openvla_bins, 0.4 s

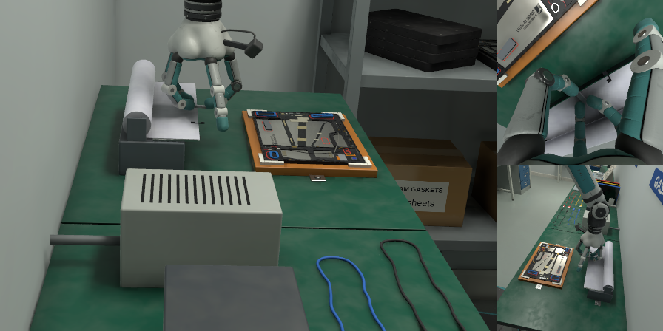R -83 -95 1359, -7 93 37, -99 -3 -10, 20, tips 0 -18 132, 104 -34 136, 11 15 132, -11 15 132, -103 -33 137. Base. Camera 488, 6 -93 -37

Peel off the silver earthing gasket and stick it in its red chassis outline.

174 124 131 123 179 148 31 128 128 128 131 127 125 128 128 128 128 128 128 125 127 125 128 128 128
